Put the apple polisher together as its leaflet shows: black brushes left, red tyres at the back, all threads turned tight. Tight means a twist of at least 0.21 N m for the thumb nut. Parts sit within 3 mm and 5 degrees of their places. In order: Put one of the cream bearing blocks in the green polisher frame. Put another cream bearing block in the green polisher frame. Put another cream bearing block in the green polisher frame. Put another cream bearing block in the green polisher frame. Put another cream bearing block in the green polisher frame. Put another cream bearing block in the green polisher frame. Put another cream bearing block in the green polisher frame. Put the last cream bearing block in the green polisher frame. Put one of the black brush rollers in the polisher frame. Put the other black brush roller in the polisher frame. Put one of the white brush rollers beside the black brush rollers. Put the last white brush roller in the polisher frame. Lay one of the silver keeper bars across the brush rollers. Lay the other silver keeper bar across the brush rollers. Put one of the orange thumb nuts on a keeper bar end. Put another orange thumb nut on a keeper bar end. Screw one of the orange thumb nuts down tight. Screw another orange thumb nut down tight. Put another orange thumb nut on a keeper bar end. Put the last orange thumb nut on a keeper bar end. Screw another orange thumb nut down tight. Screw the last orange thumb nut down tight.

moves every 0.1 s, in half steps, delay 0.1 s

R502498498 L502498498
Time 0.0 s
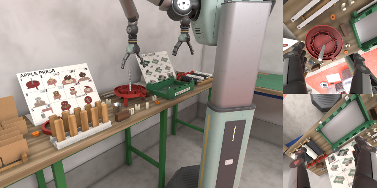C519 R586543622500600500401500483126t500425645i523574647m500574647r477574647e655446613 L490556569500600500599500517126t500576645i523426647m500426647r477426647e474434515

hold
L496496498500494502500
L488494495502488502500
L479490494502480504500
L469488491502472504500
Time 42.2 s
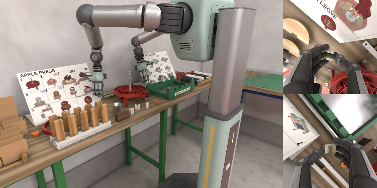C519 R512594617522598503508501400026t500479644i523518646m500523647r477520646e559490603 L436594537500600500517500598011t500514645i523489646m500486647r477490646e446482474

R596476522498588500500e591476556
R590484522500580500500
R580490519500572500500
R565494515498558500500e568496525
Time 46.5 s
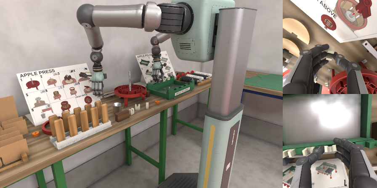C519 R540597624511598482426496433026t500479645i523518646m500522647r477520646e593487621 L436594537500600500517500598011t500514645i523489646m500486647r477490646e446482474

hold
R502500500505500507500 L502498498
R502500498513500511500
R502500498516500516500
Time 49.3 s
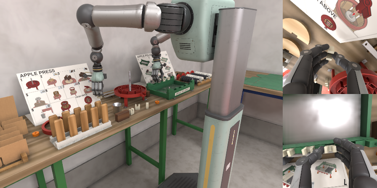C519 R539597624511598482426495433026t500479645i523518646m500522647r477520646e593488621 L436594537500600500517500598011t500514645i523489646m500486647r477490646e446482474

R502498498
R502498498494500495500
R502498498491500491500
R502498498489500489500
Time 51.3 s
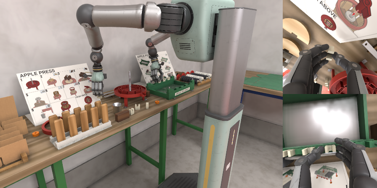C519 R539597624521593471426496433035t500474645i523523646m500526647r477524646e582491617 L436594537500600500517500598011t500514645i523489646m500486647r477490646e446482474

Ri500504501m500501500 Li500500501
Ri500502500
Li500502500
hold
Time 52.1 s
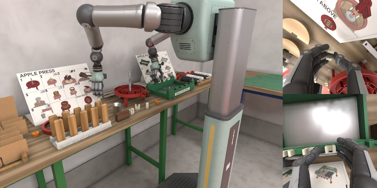C519 R539597624521593471426496433040t500471645i523527647m500528647r477527647e582490617 L436594537500600500517500598011t500514645i523489647m500486647r477490646e446482474

hold
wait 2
R503488494
R499480488t500499500i500502500m500501500r500501500
R493472469502496502500t500498500r500502500
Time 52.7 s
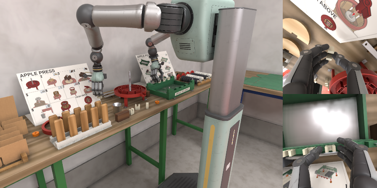C519 R539596624521593471426496433040t500471645i523527647m500528647r477528647e582490617 L436594537500600500517500598011t500514645i523489647m500486647r477490646e446482474

R487470448504490504500i500502500
R480476423508486505500e502478502
R476484405508484505500e490484495
R469488394507482507500e482492496
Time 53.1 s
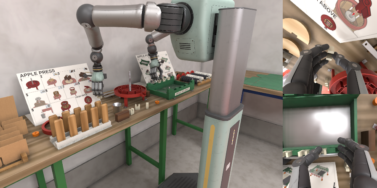C519 R536590611521595477431497427043t500469645i523530647m500529647r477530647e585484618 L436594537500600500517500598011t500514645i523489647m500486647r477490646e446482474

R469492392507482509500e477496493
R469492392507482509500
R471492392507482509500
R470494390507482509500
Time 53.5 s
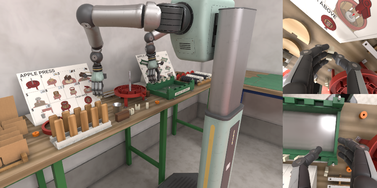C519 R530589591518597484441498419043t500469645i523530647m500529647r477530647e581484616 L436594537500600500517500598011t500514645i523489647m500486647r477490646e446482474

R471494394507482509500
R471494392507482511500
R471494394507482511500
R471498394505482511500e433502453
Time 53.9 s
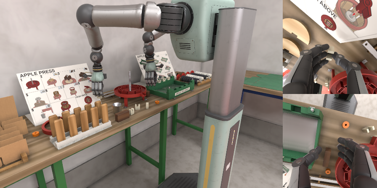C519 R523588568513599492453499412043t500469645i523530647m500529647r477530647e569485610 L436594537500600500517500598011t500514645i523489647m500486647r477490646e446482474

R469500392505480511500
R471502394505482511500
R473506398505482511500
R477516411505484509500
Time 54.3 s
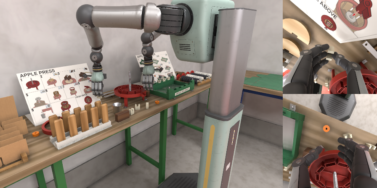C519 R516588545506600497465500406043t500469645i523530647m500529647r477530647e554486598 L436594537500600500517500598011t500514645i523489647m500486647r477490646e446483474

R481520430503488508500
R491518457501492506500
R498514478
R501508494
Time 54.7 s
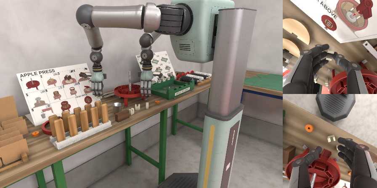C519 R512592529501600501474501403043t500469645i523530647m500529647r477530647e544490587 L436594536500600500517500598011t500514645i523489647m500486647r477490646e446483474

R502502498
hold
hold
hold
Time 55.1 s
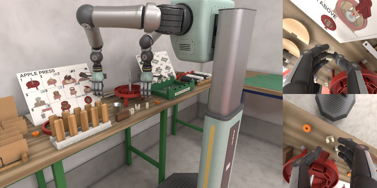C519 R511593528500600500475500403043t500469645i523530647m500529647r477530647e544491586 L436594537500600500517500598011t500514645i523489647m500486647r477490646e446483474

R506502499
R510506499500498502500
R510518499
R508530499500498500500
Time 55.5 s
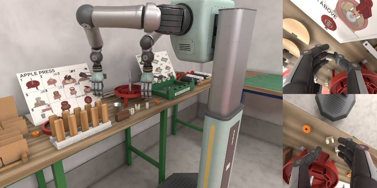C519 R512594528500600500476500403043t500469645i523530647m500529647r477530647e544491586 L436594536500600500517500598011t500514645i523489647m500486647r477490646e446483474

R504538500498498500500e499522494
R502540500e499520494
R498538500
R498532500t500502500i500498500m500497500r500498500
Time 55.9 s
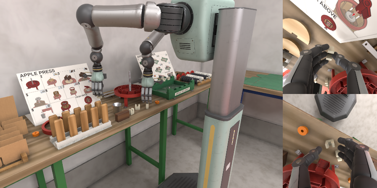C519 R513603528500600500477500403043t500469645i523530647m500529647r477530647e544495585 L436594537500600500517500598011t500514645i523489647m500486647r477490646e446482474

R496526502t500506500i500494500m500494500r500495500
R498524502r500491500
R500518500t500505500i500494500m500494500r500495500
R500510500t500505500i500494500m500494500r500495500
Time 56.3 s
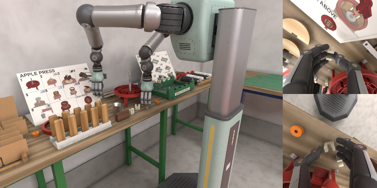C519 R511609528500600499477499403033t500473645i523525647m500524647r477524647e544500584 L436594537500600500517500598011t500514645i523489647m500486647r477490646e446482474

Rt500503500i500498500m500499500r500499500
R502500500t500504499i500498499m500498499r500498499 Li500500499
Rt500505498i500498499m500497498r500497499
hold
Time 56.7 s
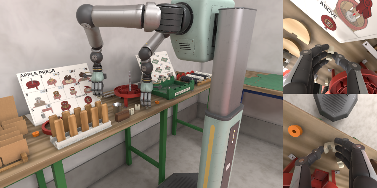C519 R511610528500600499477499403028t500476645i523521646m500522647r477521646e543501583 L436594537500600500517500598011t500514645i523489646m500486647r477490646e446482474

Rt500505499i500498500m500495499
Rt500504499
Rr500499500
Rm500494499
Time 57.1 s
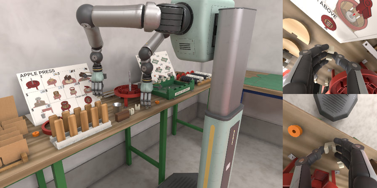C519 R511610528500600499477499403027t500478644i523519646m500522647r477519646e543501583 L436594537500600500517500598011t500514645i523489646m500486647r477490646e446482474

Rr500499500
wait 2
R504500502
hold
R504498500
hold
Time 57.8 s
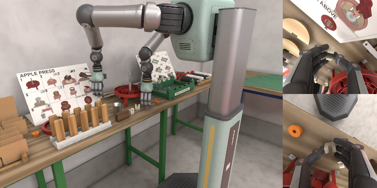C519 R511610529500600499477499403027t500478644i523518646m500522647r477518646e544501583 L436594537500600500517500598011t500514645i523489646m500486647r477490646e446482474

hold
R504496500 Li500500501
R506494499
R510492497 Li500502500
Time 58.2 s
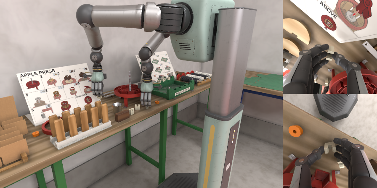C519 R511610529500600499477499403027t500478644i523518646m500522647r477518646e544501584 L436594537500600500517500598011t500514645i523488646m500486647r477490646e446482474

R516494498
R516496498
R515496496
R508488497
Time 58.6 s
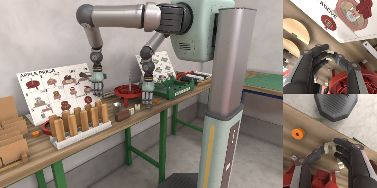C519 R514609528500600499477499403027t500478644i523518646m500522647r477518646e544500584 L436594537500600500517500598011t500514645i523489647m500486647r477490646e446482474

R504476498 L504496500
R504454502 L510492505500498500500
R507436507502502500500 L519484514500496500500
R518430518500508500500 L533470530500492500500
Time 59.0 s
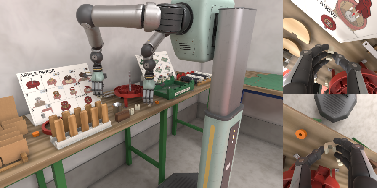C519 R514603528500600499477499403027t500478644i523518646m500522647r477518646e545497586 L436593537500600500517500599011t500514645i523489647m500486647r477490646e446482474

R531438533500512500500e528458539 L548456543500486500500
R545454551500520500500e543464553 L560444557500484500500
R557470565500526500500 L568440564500482502500
R565478573500528500500 L570440564500480502500
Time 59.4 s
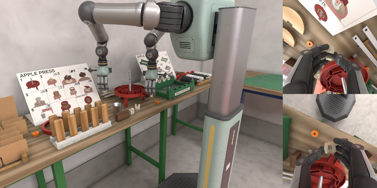C519 R520591535499600500468500405027t500478644i523518646m500522647r477518646e550488594 L445585546500600500508500600011t500514645i523489647m500486647r477490646e448478480

R564480577500530500500 L567436566500480500500
R566482578500530498500 L568438564500482500500
R568482578500530498500e594480558 L569438566500482500500e539462565
R568484576500530500500e599480553 L569452566500480500500e547462569
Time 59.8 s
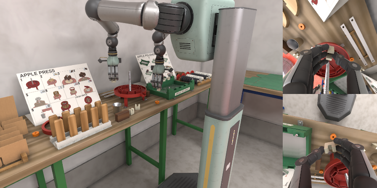C519 R533586552500600500448500415027t500478644i523518646m500522647r477518646e567486609 L459572560500600500494500600011t500514645i523489647m500486647r477490646e453474491

R566486576500530500500 L569470566500480500500e549480570
R566490576500530498500 L569498566500480500500
R564494575500530498500 L568522564500482500500
R557498569500526500500m500493498 L560538557502484500500
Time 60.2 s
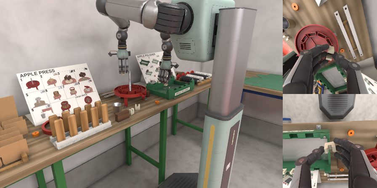C519 R549583571500600499428499431027t500478644i523518646m500522647r477518646e596482621 L476566576500600499477501597011t500514645i523489647m500486647r477490646e465471510

R550502558502524500500 L553540548502486500500
R534502538502516498500 L537530532502490500500
R522500522500510498500 L522518516502494500500
L508508505
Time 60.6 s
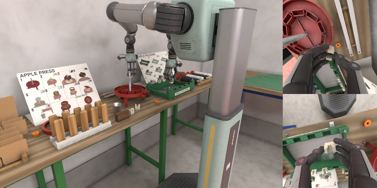C519 R558584582500600500419499442026t500478644i523518646m500522647r477518646e610483623 L486573586500600499469500595011t500514645i523489647m500486647r477490646e471476518

L500500498
R498498498502500500500
R500498498 L498498496500498500500
hold
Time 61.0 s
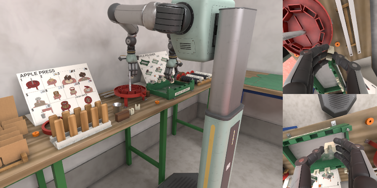C519 R559584583500600500417500444026t500478644i523518646m500522647r477518646e612483623 L486575587500600500467500595011t500514645i523489647m500486647r477490646e472477519

hold
hold
hold
R498498496
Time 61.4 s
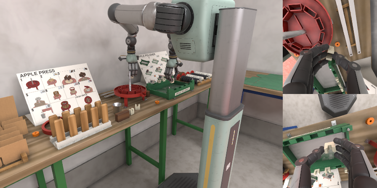C519 R559584583500600500417500444026t500478644i523518646m500522647r477518646e612483623 L487575587500600500467500594011t500514645i523489647m500486647r477490646e473477519

R497498494e490496499 L498498496
Re492496499 L498498496
hold
hold
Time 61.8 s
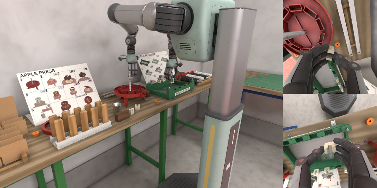C519 R559584583500600500417500444026t500478644i523518646m500522647r477518646e611482623 L486575587500600500467500594011t500514645i523489647m500486647r477490646e472477519

hold
B500498501
B499493503
B497485508
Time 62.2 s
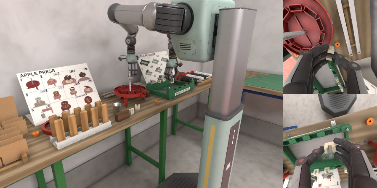C519 R559584583500600500418500443026t500478644i523518646m500522647r477518646e611482624 L486575587500600500467500594011t500514645i523489647m500486647r477490646e472477519

B495476513
B493467517
B492459520
B491451524
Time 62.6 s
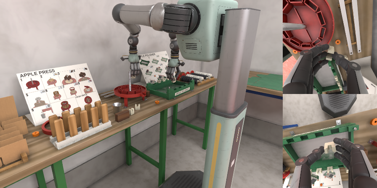C519 R564584588500600500420500440026t500478644i523518646m500522647r477518646e614482630 L491575588500600500463500593011t500514645i523489647m500486647r477490646e479477520

B491447527
B490443529
B489439531
B489436533
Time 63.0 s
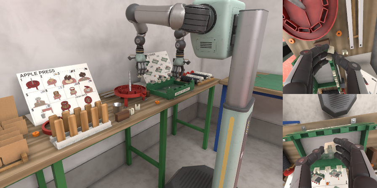C519 R575584600500600500425500434026t500478644i523518646m500522647r477518646e621482644 L503575594500600500455500589011t500514645i523489647m500486647r477490646e496477525

B489435534
B489436533
B489438531
B489441529
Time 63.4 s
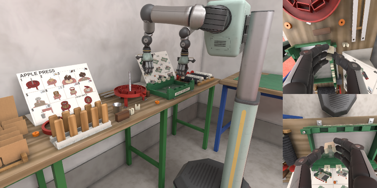C519 R589584617500600500433500426026t500478644i523518646m500522647r477518646e630482668 L517575603500600500446500584011t500514645i523489647m500486647r477490646e520477534

B490445528
B491452525
B492457522
B493465518
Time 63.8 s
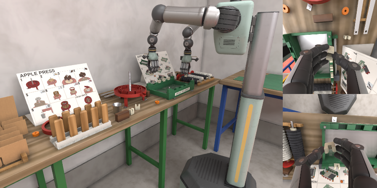C519 R596584628500600500438500421026t500478644i523518646m500522647r477518646e633482680 L526575610500600500440500580011t500514645i523489647m500486647r477490646e531477539

Li500500499 B495473514
B497482510
B498491505
hold
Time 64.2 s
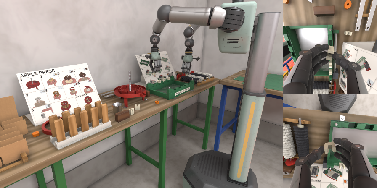C519 R599584634500600500441500419026t500478644i523518646m500522647r477518646e634482689 L530575613500600500437500577011t500514645i523489646m500486647r477490646e539477544

hold
hold
hold
hold
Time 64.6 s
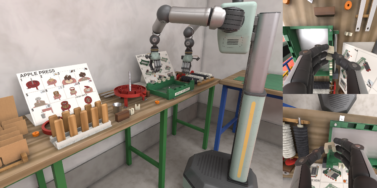C519 R599584633500600500442500419026t500478644i523518646m500522647r477518646e634482689 L529575612500600500437500577011t500514645i523489646m500486647r477490646e540477544

hold
hold
hold
L500500496
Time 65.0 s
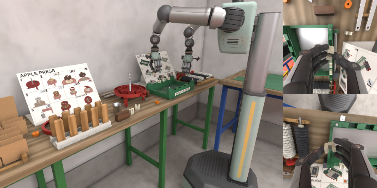C519 R599584634500600500441500419026t500478644i523518646m500522647r477518646e635482690 L530575613500600500437500577011t500514645i523489646m500486647r477490646e540477544

L500510496504498502500
L500524496506496505500
L501542494509492507500i500500501
L499554494513490509500
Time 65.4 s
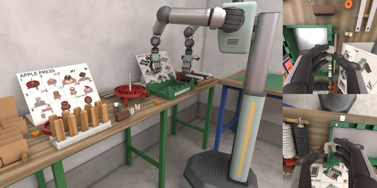C519 R599584634500600500441500419026t500478644i523518646m500522647r477518646e635482690 L530578613497600502435496576011t500514645i523489646m500486647r477490646e539479543

L497550492513490509500i500502500
L499540494509492509500
L500522496
L502506498502498502500
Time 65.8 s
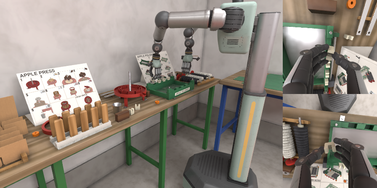C519 R599584634500600500441500419026t500478644i523518646m500522647r477518646e635482690 L529589612490599509431487571011t500514645i523489647m500486647r477490646e537486538

hold
hold
hold
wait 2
L504506496508492501500
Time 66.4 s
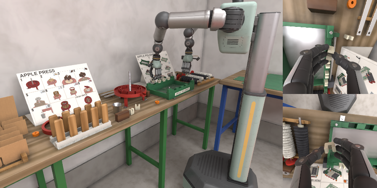C519 R599584634500600500441500419026t500478644i523518646m500522647r477518646e635482690 L529589612490599510430486570011t500514645i523489647m500486647r477490646e537486538

L508514497514486502500
L513518495516482502500
L512514497516482504500
L508514497510490503500
